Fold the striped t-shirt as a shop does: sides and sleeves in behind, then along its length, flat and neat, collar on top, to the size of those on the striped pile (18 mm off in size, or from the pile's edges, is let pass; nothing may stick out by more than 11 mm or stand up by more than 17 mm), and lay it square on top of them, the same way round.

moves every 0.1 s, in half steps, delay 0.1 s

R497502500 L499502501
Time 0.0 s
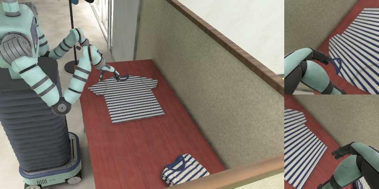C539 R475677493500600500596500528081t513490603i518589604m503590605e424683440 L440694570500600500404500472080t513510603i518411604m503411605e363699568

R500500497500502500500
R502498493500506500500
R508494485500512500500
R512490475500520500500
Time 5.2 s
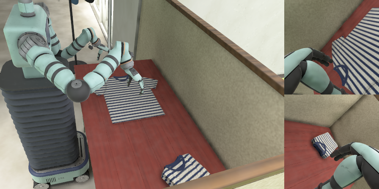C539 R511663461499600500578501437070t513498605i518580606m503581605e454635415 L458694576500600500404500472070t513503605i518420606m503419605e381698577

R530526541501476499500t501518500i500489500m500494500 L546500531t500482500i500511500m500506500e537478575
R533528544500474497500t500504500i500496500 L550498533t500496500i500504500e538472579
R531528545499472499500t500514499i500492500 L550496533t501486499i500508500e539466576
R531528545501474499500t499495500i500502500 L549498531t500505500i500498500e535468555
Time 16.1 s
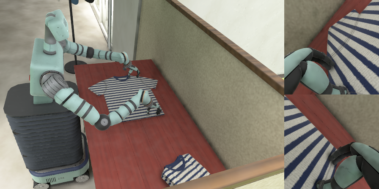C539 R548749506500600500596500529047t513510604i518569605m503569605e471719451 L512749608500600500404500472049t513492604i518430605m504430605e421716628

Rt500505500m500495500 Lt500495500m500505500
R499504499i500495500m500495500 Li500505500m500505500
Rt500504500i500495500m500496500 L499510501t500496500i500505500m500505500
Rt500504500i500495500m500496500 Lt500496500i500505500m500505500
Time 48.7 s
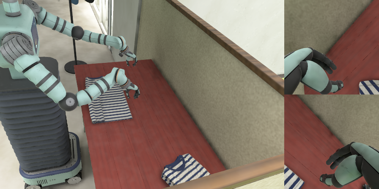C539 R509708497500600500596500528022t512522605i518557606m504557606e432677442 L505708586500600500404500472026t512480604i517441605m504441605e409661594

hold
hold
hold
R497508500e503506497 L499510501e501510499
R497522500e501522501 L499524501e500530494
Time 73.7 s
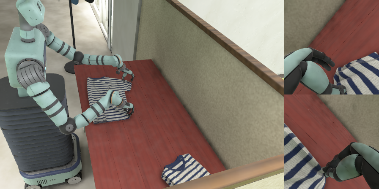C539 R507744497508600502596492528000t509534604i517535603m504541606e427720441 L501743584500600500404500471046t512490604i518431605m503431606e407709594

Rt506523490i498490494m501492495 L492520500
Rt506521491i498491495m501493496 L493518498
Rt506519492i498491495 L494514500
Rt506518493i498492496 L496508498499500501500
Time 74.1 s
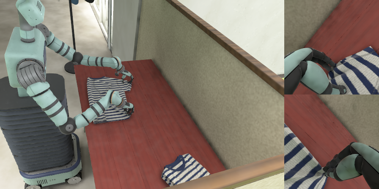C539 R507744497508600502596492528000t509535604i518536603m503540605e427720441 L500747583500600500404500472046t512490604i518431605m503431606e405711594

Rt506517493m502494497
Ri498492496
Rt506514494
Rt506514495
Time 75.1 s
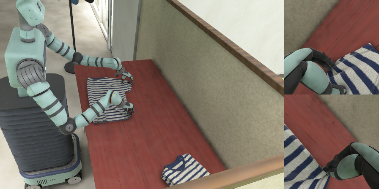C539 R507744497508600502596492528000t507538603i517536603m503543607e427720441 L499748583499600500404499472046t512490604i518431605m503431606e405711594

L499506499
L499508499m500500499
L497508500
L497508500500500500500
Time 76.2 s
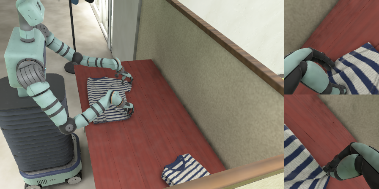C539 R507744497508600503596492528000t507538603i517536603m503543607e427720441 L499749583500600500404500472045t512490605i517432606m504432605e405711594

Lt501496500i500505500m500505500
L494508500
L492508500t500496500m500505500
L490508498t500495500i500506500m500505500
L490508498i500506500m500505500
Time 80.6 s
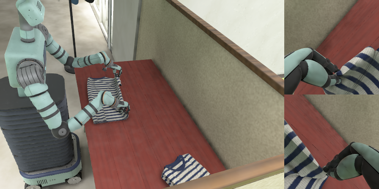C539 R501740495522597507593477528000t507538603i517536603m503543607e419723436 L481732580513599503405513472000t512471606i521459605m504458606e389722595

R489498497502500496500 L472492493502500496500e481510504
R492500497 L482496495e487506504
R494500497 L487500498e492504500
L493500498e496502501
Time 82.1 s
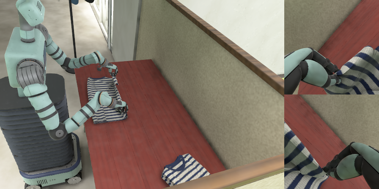C539 R499739494525597507593474527000t507538603i517536603m503543607e416724434 L475730579517598505405517472000t512471606i521459605m504458606e384725595

R486502497503500494500 L476502492502500493500
R483502497502500493500 L472502491503500492500
R482502495502500493500 L469506491503498492500
R480502494502500493500 L471508492503498492500
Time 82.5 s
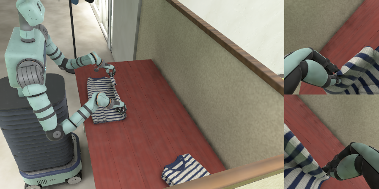C539 R496739494529595509591470527000t507538603i517536603m503543607e412725433 L471730577522597506407523473000t512471606i521459605m504458606e379727596

R480502494502500493500 L471506492503500492500
R482504495502500493500 L471508492503500492500
R482504495502500493500 L473510492503500492500
R482504495502500493500 L475512494503500492500
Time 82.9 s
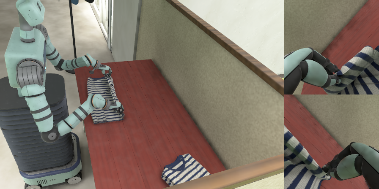C539 R492739492534594510590465527000t507538603i517536603m503543607e407726431 L464731576528596509408530473000t512471606i521459605m504458606e371729596

R482506495502500493500 L476514492502500493500
R483508494503500492500 L478518494502500493500
R480510494503500492500 L478520494502500493500
R480512494502500493500 L479524495502500493500e468498516
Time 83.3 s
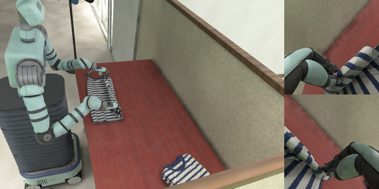C539 R489740491539591511588459526000t507538603i517536603m503543607e401727429 L460734574534594511410535473000t512470606i521459605m504458606e364731597

R483516494502500493500 L479528495502500493500
R485516495502500493500 L482526495502500493500
R486514497502500496500 L486524497503500494500
R490510498502500496500 L490518498502502496500
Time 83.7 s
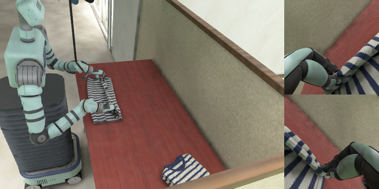C539 R485743490544589513585454525000t507538603i517536603m503543607e394727427 L456739573539591512413541474000t512470605i521459605m504458606e357730599

R494506497 L493512498
R497504500
hold
hold
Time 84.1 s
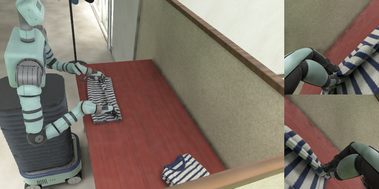C539 R484744490546588513584453525000t507538603i517536603m503543607e392728427 L454742573541590512413543475000t512470605i521459605m504458606e355730600

R499500499
hold
R499502499498500504500e509498495 L500502500500500503500
R500504500497500508500e516496493 L500504500497500508500
R500504500497500511500 L500506500495500513500
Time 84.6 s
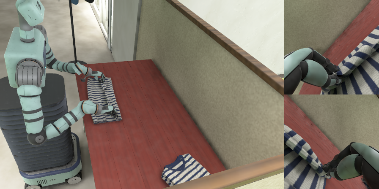C539 R484744490544589513585455525000t507538603i517536603m503543607e393728426 L454742573539591512412541474000t512470605i521459605m504458606e355730600

R499504499495500515500 L501506501495500515500
R497504500495500518500 L503508500495500518500
R497506500495500518500 L501508499494500520500
R499506499495500518500 L500508500494500520500
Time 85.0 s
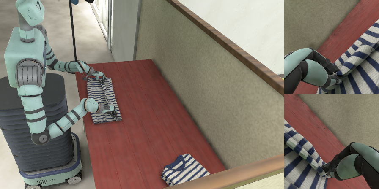C539 R483745490533594510590466527000t507538603i517536603m503543607e397727427 L454744573527596508408528473000t512470606i521459605m504458606e358731598

R499504499494500517500 L500508500495500518500
R499504499495500513500 L500506500497500514500
R499504499498500510500 L499504501498500510500
hold
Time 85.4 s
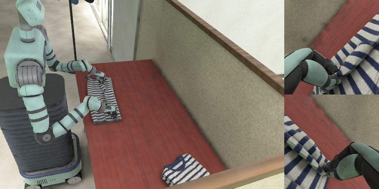C539 R483746489522597506593477528000t507538603i517536603m503543607e401727428 L454745573515599505405516472000t512471606i521459605m504458606e362731594

L500502500499498501500
hold
hold
hold
R499500501499500501500m501492496 Lt502479493m500507497
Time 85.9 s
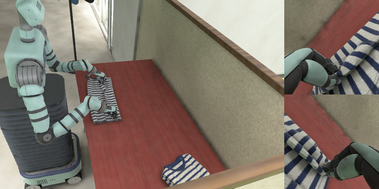C539 R483746489520598506594479528000t507538603i517536603m503543607e402727428 L454745573513599504405514471000t512471606i521459605m504458606e363732593

R497502500t506505498i500501500m500498497 L497502500500500503500t501488495i497503498m500500498
R497502500498500504500t506491501i501514503m500511501 L494502500498500504500t501504499i498489501m500487500
R496500498498500507500t506481502i501523503m500516499 L494502500498502507500t501515499i498478500m500479499
R496500498497500508500t506479501i501527502m500513499 L494502497497502508500t501518499i498479499
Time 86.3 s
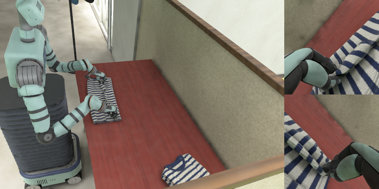C539 R483746489518598505594482528000t507536603i517539604m503549607e403727429 L454745573511599503405511471007t512471605i519453606m503451606e363732593

R496502498497500508500t504484500i500521499m500509498 L494500497497500508500i499485499m500488499e509500495
R494502500497500508500t501493500i500508499 L494500500497500508500t500506500
R494500500497500508500t500498500 L494502500497500508500i500498500
R496500498498500507500t500501500 L493502498498500510500e509500495
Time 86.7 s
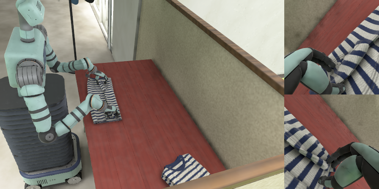C539 R482746489511599503595488528032t513517604i518562605m503561605e405727430 L453745572504600501404504472040t513487604i518434605m503435605e365732591

R496500498498500507500 L493502498498500510500e511498503
R494500500497500508500 L493502498497500508500
R494502500497500508500 L493502498498500507500e510498505
R496502498497500508500 L493502498498500507500e510496505
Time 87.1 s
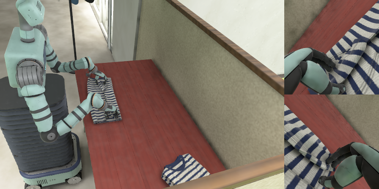C539 R480746489505600501596495528031t513518604i518562605m503561605e406727431 L451745572497600499404497472040t513487605i518434605m503434605e367732591

R497500500498500507500 L494502500497500508500
R497500500498500504500 L496500498498500507500
R496502498498500504500
L497502500
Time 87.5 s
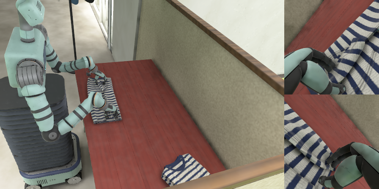C539 R480746488500600500596500528031t513518604i518562605m503561605e408727432 L450745571492600498404492472040t513487605i518434605m503434605e368731590

hold
L499502501
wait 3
L496502498499500501500e501498504
R497502500 L493502498e502498511
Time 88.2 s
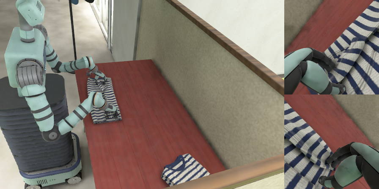C539 R480746488500600500596501528031t513518604i518562605m503561605e408727433 L450746571492600498404491472040t513487605i518434605m503434605e368731590

R497502500500500503500 L490502495500500503500e500498511
R496502498498500504500 L487502495498500504500e498498507
R494502497498500504500 L483502494497500506500e494500500
R492504497498500504500 L480502494497500506500
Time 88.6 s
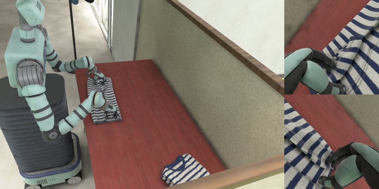C539 R479746488497600499596503528031t513518604i518562605m503561605e408727433 L448746571489599497405489472040t513487605i518434605m503434605e368731592

R492502497498500504500 L480502494498500507500
R492502497498500504500 L479504492
R492502497500500506500 L479502492498500504500e492504494
R490502495500500506500 L480502494497500506500e494502503
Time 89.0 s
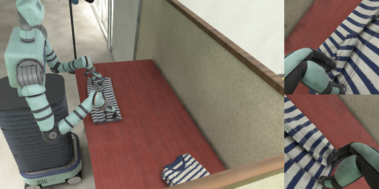C539 R478747487494600498596506528031t513518604i518562605m503561605e408727433 L443746569485599496405484472040t513487605i518434605m503434605e366732590

R490500495498500504500 L480502494498500504500e494500505
R490500495498500504500 L479502492500500503500e493500507
R487502495498500504500 L479502492e489500502
R486502494 L479502495500500503500i500500501e487502495
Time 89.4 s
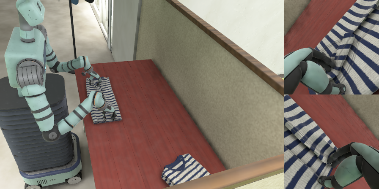C539 R476747486490599497595510528031t513518604i518562605m503561605e408727433 L439746567482598495406482472040t513487605i518434605m503434605e365732591

R486500494500500503500 L478502494m500500501
R486500494498500504500 L479502492499500501500
R486502494 L482502495497500503500i500501500
R487502495499500501500 L485502495
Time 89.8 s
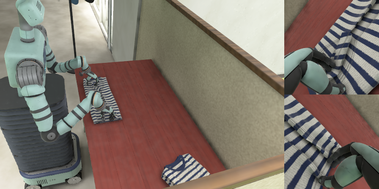C539 R473746485488599497595513528031t513518604i518562605m503561605e407727432 L435746566481598494406480472041t513487605i518434606m503434606e361733590

R490500495 L487502495i499502500
R493500498
L496502498
Li500501499m500501499
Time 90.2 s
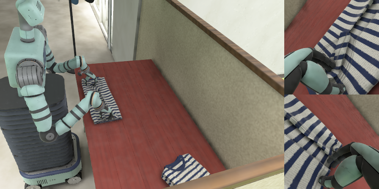C539 R471746484487599496595513528031t513518604i518562605m503561605e405727432 L433746565480598494406479473040t513487605i517435606m503434606e360733589

R499502499
Li501500499
Lm501500500
hold
R499494499 L494496500i500499500
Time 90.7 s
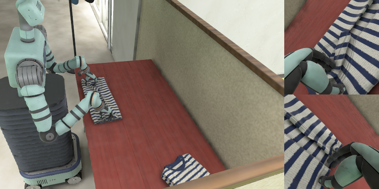C539 R471746484487599496595513528031t513518604i518562605m503561605e405727431 L433746565480598494406479473039t513487605i518436605m504435605e360733589

R499486499 L490488498501500499500
R499476496503500497500 L487480498503500497500e501500501
R499466493502500496500 L486472497503498494500i500500501m499500501e505498511
R502464490500500494500 L490470498503500492500e505498509
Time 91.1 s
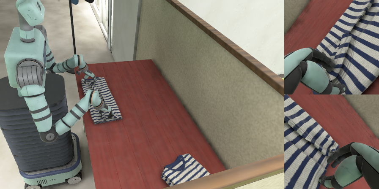C539 R471742483488599497595512528031t513518604i518562605m503561605e406727431 L431742565482598495406481472040t513487605i518435605m504435605e359733588

R503464489502500493500 L496470501503500489500m499500500e503498503
R505466487503502492500 L497470500505500487500
R505466485503500492500 L496472501505500487500
R506466483502500493500 L496474501503500489500
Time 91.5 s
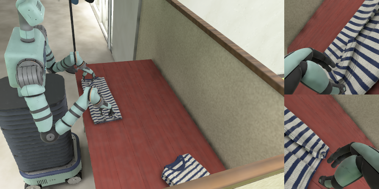C539 R472734481494600499596506528031t513518604i518562605m503561605e407726430 L430735565491600498405491472040t513487605i518435606m503435605e360733590

R506470483502500493500 L496476504503500489500e496502496
R506478486502500493500 L497482503503500492500
R505486490 L497488503502500493500
R502494496500500497500 L499496501502500496500
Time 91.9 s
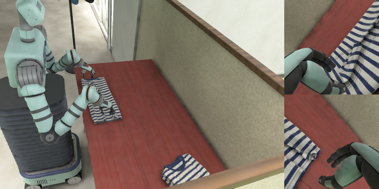C539 R474727477499600500596501528031t513518604i518562605m503561605e409724427 L430730566498600500404498471040t513487605i518435606m503435605e359733589

hold
hold
hold
R497500503t500494500i500506500m500506500 L500500500500502500500t500505500i500494500m500494500
R497500506500502500500t500488500i500511500m500512500 L500500500500506500500t500510500i500490500m500489500
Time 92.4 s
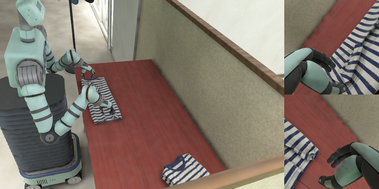C539 R474727477500600500596500528031t513518604i518562605m503561605e409724427 L430729566500600500404500472040t513487605i518435606m503435605e359733590

R495502513500504500500t500483500i500516500m500516500 L503502500500510500500t500509500
R492502518500504500500t500485500i500514500m501514500 L506502500500512500500
R491502522500506500500 L507502499500518500500
R491502528500508500500m500504500 L510502499500524500500
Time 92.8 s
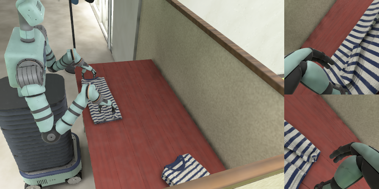C539 R473727480500600500597500525066t513500604i518579606m503579605e409725429 L431729566499600501402500480059t513497605i518425606m503424605e360732592

R489504535500510500500 L513504499499528499500
R487506539500512500500 L514504498499532499500
R486506538500512500500 L514504498500534500500
R488506536500512500500 L513504499499534501500
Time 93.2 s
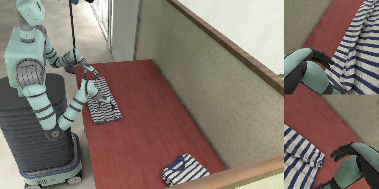C539 R471728488500600500599500517070t513498604i518581605m503581605e410727437 L434730565500600501400500503060t513497605i518425606m503424605e363729602

R488508536500512500500 L511504498497534500500
R488510534500512500500 L511506498499534499500
R489510532500512500500 L511506498500534500500
R489510529500512500500 L510508499500534500500
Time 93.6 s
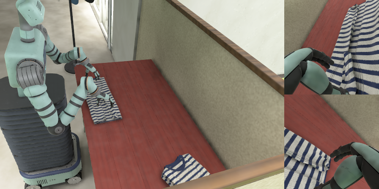C539 R468729496500600500600500507070t513498604i518581605m503581605e410730446 L437731565500600501404499529060t513497605i518425606m503424605e365725610

R491512528500512500500e495504527 L510508499499534499500
R489512527500512500500e496502523 L509508497499536499500
R489514524503512500500e492504524 L509508497500536500500
R492514521501512501500e492506524 L507510499500534500500
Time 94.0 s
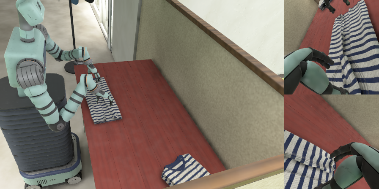C539 R467731502500600500600500498070t513498604i518581605m503581605e408731453 L440732565500600500416500554060t513497605i518425606m503424605e367721615

R492514518500512500500e494504522 L506510497500534500500
R494514517499512499500 L506508497500534500500
R494514514500512500500 L504510499500534500500
R494514511500512500500 L503512500497534500500
